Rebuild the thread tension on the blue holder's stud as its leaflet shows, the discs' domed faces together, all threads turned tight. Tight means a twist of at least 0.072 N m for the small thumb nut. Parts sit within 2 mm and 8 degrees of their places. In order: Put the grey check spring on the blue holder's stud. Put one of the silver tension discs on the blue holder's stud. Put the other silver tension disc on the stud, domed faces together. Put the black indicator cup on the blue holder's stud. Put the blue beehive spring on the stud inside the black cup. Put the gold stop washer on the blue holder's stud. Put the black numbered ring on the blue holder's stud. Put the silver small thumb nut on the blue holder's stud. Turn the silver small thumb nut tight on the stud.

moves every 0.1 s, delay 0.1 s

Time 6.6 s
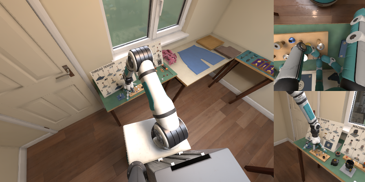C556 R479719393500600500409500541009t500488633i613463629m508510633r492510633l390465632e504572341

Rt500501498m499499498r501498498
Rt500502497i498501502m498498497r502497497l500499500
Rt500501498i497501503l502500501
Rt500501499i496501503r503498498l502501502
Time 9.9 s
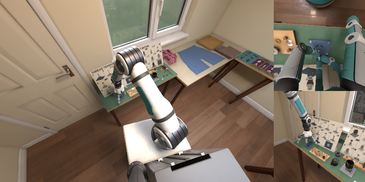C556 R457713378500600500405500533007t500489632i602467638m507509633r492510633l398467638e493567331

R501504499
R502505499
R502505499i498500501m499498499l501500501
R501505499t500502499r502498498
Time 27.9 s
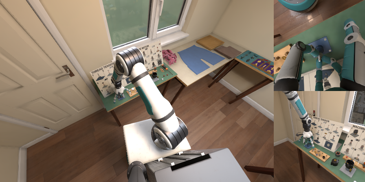C556 R457714378500600500433500574014t500485632i597469641m508512632r491512632l402468640e492568331

R501498499
R500499499
R500500499
R501502500
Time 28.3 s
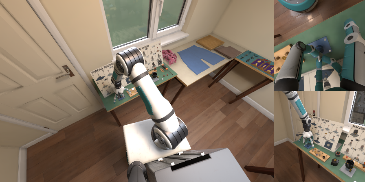C556 R457714378500600500433500574014t500485632i597469641m508512632r491512632l402468640e492568331

hold
R501502499
hold
R501500500
hold
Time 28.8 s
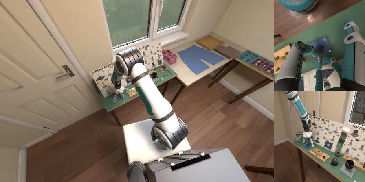C556 R457714379500600500433500574014t500485632i597469641m509512632r491511632l402468640e492568332

hold
R502498500t500502500m500497499r502498499
R502499501
R502498501
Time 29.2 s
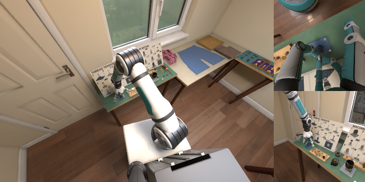C556 R457714379500600500433500574014t500485633i597469641m509512632r491511632l402468640e492568331

R503498500
R503499499
R502500499
R502501499
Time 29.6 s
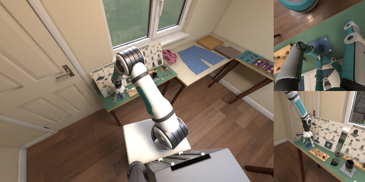C556 R457714379500600500433500574014t500485633i597469641m510512633r492512632l402468640e493568331

R502502500
R501502500
R501503500
hold
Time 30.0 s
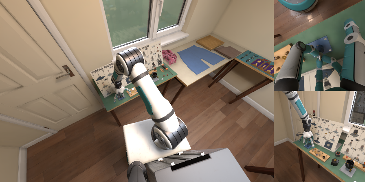C556 R457714379500600500433500574014t500485633i597469641m510511632r492512632l402468640e492568332

R502501499
R503500497
hold
R502499497
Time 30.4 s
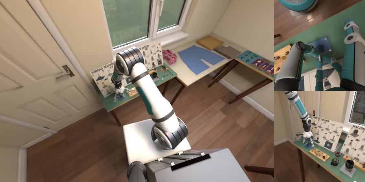C556 R457714379500600500433500574014t500485633i597469641m510512632r492512632l402468640e493568331

R502498496
R502499497
R501500499
R501501499
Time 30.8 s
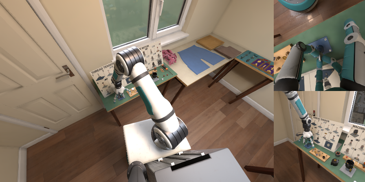C556 R457714378500600500433500574014t500486633i597469641m509512633r491512633l402468640e493567331

R501502499
R501503499
R501502498
R501501496
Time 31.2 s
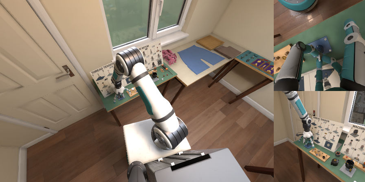C556 R457714379500600500433500574014t500485633i597469641m509512632r491512632l402468640e492568332

R500500496
R500500496
R500499496
R500499498
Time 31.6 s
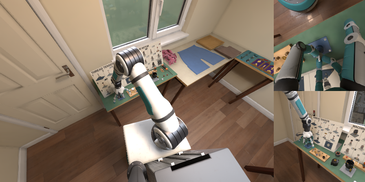C556 R457714378500600500433500574014t500485633i597469641m508512632r491512633l402468640e492567331

R501500499
hold
R501501499
R501502499
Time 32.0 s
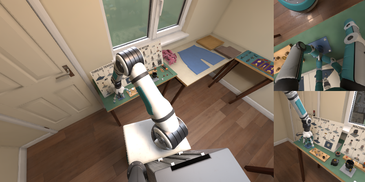C556 R457714378500600500433500574014t500485633i597469641m509512632r491512633l402468640e492568331

hold
R500501498
R499500499
R500500500
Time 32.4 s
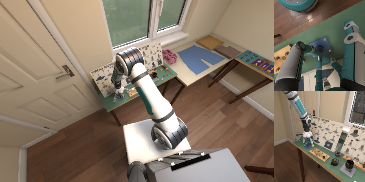C556 R457714378500600500433500574014t500485633i597469641m509512632r491512632l402468640e492568331

R501500499
R502501499
hold
R501502499
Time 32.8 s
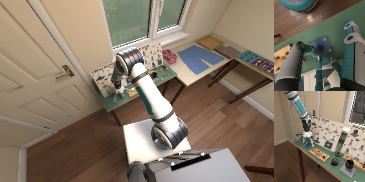C556 R457714379500600500433500574014t500485633i597469641m509511632r491512632l402468640e492568331

hold
R501501499
R501500501
hold
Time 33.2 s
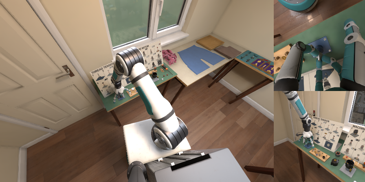C556 R457714379500600500433500574014t500485633i597469641m509511632r491512632l402468640e492568331

R501499501
R502497500
R502498499
R502500499
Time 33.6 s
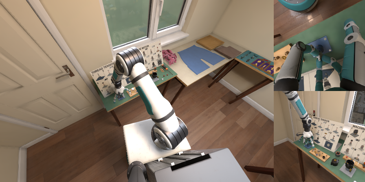C556 R457714379500600500433500574014t500485633i597469641m509511632r491512633l402468640e492568332

R501501499
R501502500
R501502500
R501501499t500502498m498499498
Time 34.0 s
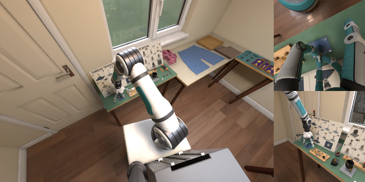C556 R457715379500600500433500574014t500485633i597469641m509511632r491512633l402468640e492568332

R501501499
R501501499
R501501500
R501501500
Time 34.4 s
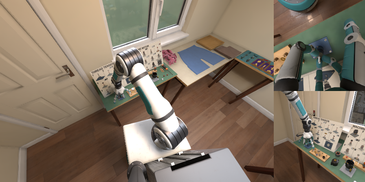C556 R457716379500600500433500574014t500485633i597469641m509511632r491512633l402468640e492569332

R501502499
R501502499
R501501500
R501501500
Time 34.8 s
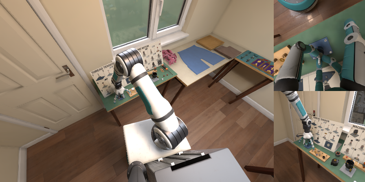C556 R457717379500600500433500574014t500485633i597469641m509511632r491512632l402468640e492570332

R501502499
hold
R501503499
hold
R502502499
R502501499
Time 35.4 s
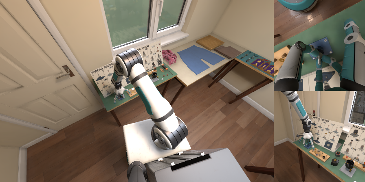C556 R457717379500600500433500574014t500485632i597469641m509511632r491512632l402468640e491570333

R502501499500500499500
hold
R501499499500500501500
hold
hold
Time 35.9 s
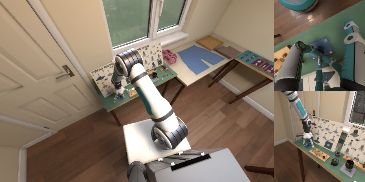C556 R457717379500600500433500574014t500485632i597469641m509511632r491512632l402468640e492570333

hold
hold
R501499500t500501500m499499499r501498499
R501498500t500499500m501500500r500499500
Rm500501500r500501500
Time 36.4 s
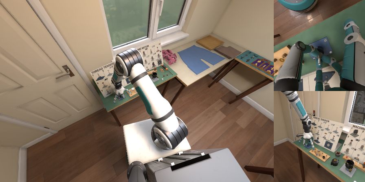C556 R457717379500600500433500574014t500485632i597469641m509511632r491512632l402468640e492570333

R501498499t500499500m501501500r499501500
R501498499t500498500m501502500r499502500
R501497499r498502500
Rt500495500i504499498m503505500r497505500l497499498
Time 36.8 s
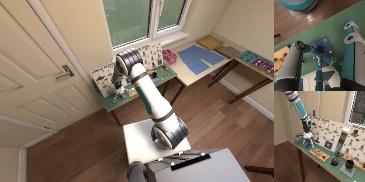C556 R457717379500600500433500574017t500483632i597469641m510513632r490513632l402468640e492570332

R501496500i509497494l491497494
R501490500i511496492l489497492
R503482500500498500500i510497492l490497492
R510474503500489500500i507498494l493498494
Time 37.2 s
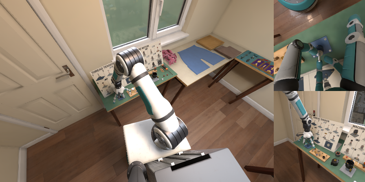C556 R457714379500600500433500574026t500479632i606465635m513517632r488517632l393466635e492568332

R520471507500479500500t500502500i505498495m499499500r501499500l495498496
R533480514500471500500t500502499i502499498l498499498
R543494518500466500500t500506496i498501502m497496497r503496497l503501503
R545505519500465500500t500501500i501500499m499500500r500499500l500500499
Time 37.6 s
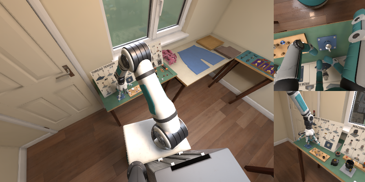C556 R467705383499600500412499548024t500480632i612464630m512516632r488517632l388464630e499561330

R541512517500467499500t500503498i498501502m498498498r502497498l502501502
R529518511500473499500t500498503i502499498m501501502r499501502l498499498
R516519506500480499500t500496502m502503502r498503502
R506513502501490500500
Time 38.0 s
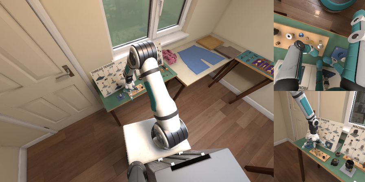C556 R481711389500600499400500506021t500482631i611464631m511515631r489515631l389464630e506563336

R502505500501497500500
Rm501501500r499501500
hold
hold
R498504496t500501500m500499500r500499500
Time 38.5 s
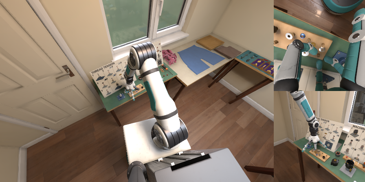C556 R482713390500600500400500500028t500478633i612463629m513518633r487518633l388463630e506566338

R496509493t500504498i498501501m498497498r502497498l501501501
R497514493t500501500i501500500m499499500r501499500l499500500
R500516497t500502499i501500500m499498499r502498499
R501514499t500505497i498501502m497496497r503496497l504501504
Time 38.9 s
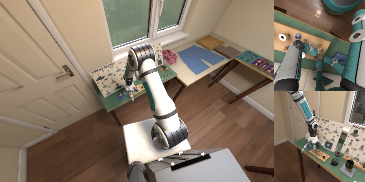C556 R481717388500600500400500500023t500481632i611464630m512516632r488516632l388464630e504568339

R501509500t500501500i499500500m500500501r500499500l501500500
R501504499t500498501i501500499r499501501l499499498
Ri504499496m501502502
Rt500498501i504499496l498499498
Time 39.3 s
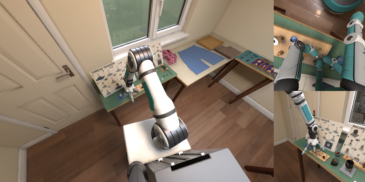C556 R481722388500600500400500500020t500482631i609465633m511515632r489514631l391464633e504571341

Ri504498496
hold
Rl496499496
R501500499i502499498
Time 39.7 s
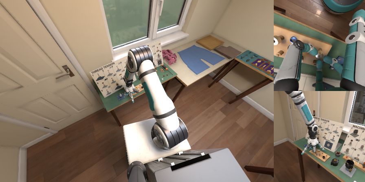C556 R481722388500600500400500500023t500480632i612464630m511516632r488516632l391464633e504571341

Ri501500499
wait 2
Rt500501501m499499501r501499501
R501501499t500504501m497496501r503497501
Rt500505500
R501501499t500505500m497496500r503496500
R502500499t500505500m497496500r503496500
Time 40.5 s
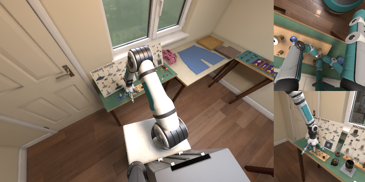C556 R481722388500600500400500500018t500483633i611464631m510513633r490514633l391464633e503571341

Rt500501499m499499499r501499499
Rt500503497i499500501m498497497r502497497l498500498
Rt500503496i496501504m497496496r503497496l502501501
Ri494502505m497497497l503501503
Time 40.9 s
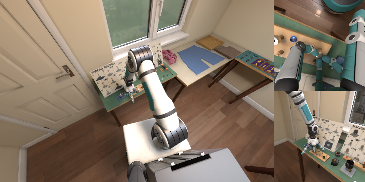C556 R481722388500600500400500500017t500484633i611464631m510513633r490513633l392465633e504571341

Ri494502505l503501502
Ri495502504l502500501
Ri494502504r502497498
Rm498497498l505502503
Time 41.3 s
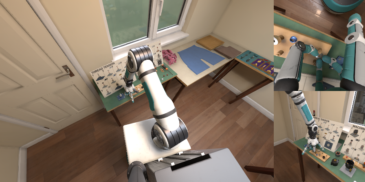C556 R481722388500600500400500500017t500484633i605466636m510513633r490513633l397467637e504571341

R502499499i496501503l506502504
R502492499i495502503l506502504
R501485500500502500500l505502503
R498480505500515500500i498501501
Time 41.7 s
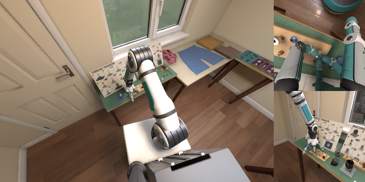C556 R481721387500600500400500500017t500484633i599468640m509513633r490513633l402468641e504570340

R496481511500528500500i498501501
R495492514500531500500i497501501l502500501
R496503512500527500500
R498506507500516500500
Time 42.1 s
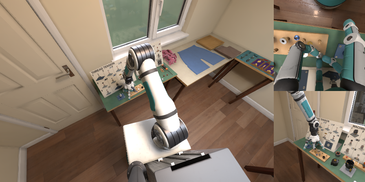C556 R479714392500600500405500532017t500484633i595469642m509513633r490513633l405469643e504568339

R500503503
hold
hold
hold
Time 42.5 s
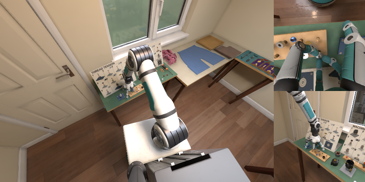C556 R479717394500600500411500545017t500484633i593470643m509513633r490513633l407469643e504571340

R501500499
R501501499
R501503498501501501500
R501503499
R502503499500500500500
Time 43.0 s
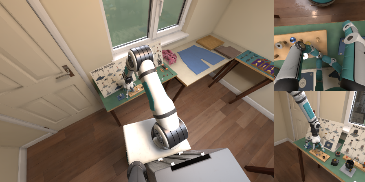C556 R479717393500600500411500545017t500484633i593470643m509513633r490513633l407469643e504571340

R501503499
R501503499
hold
hold
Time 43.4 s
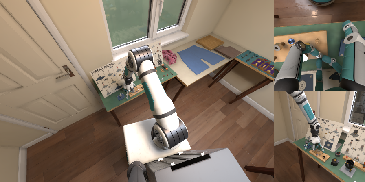C556 R479719393500600500411500545017t500484633i593470643m509513633r490513633l407469643e504572341

Rt500503498r502498498
Rt500501499m499499499r501499499
Rt500499500m500501500r500501500
Rm501501500r499501500
Rt500498500
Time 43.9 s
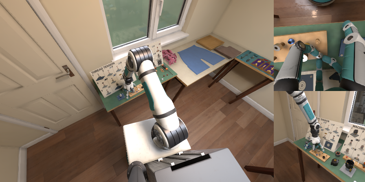C556 R479719393500600500411500545017t500484632i593470643m509513633r490514633l407469643e504572341

Rm501501500r499501500
Rt500497500m502503500r498503500
Rt500496500m503504500r498503500
Rm502503500r498503500
hold
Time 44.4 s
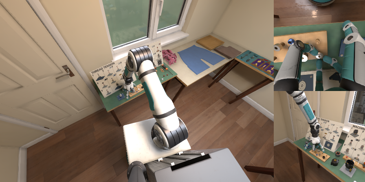C556 R479719393500600500411500545024t500480633i593470643m512516633r488516633l407469643e504572341

hold
hold
R501491500500503500500t500502500i520493486m499498500r502498500l481494486
R502484500500507500500t500502499m499498499r502498499
R505483501500513500500t500508495i512496491m495493495r505494495l488496491
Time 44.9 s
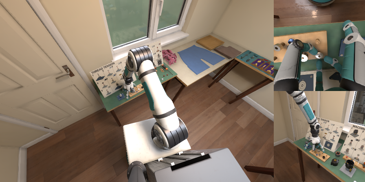C556 R479718393500600500411500546027t500479633i597469641m512517633r487517633l403468641e504571341

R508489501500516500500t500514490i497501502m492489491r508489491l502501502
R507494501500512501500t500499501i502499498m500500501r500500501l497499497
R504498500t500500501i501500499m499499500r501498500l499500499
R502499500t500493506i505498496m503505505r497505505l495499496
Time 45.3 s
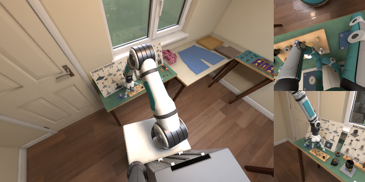C556 R481713394500600500422500562007t500489626i608465633m507509628r493510628l392465634e506568339

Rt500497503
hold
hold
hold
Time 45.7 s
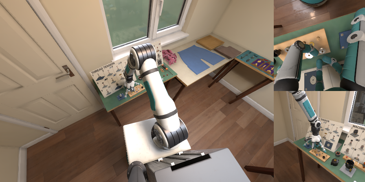C556 R481713394500600500422500563019t500482632i613463629m510514632r490514632l387464629e506568339

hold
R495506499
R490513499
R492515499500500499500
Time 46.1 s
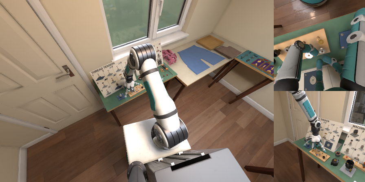C556 R480714394500600500422500563019t500482632i613463629m510514632r490515633l387464629e505569340

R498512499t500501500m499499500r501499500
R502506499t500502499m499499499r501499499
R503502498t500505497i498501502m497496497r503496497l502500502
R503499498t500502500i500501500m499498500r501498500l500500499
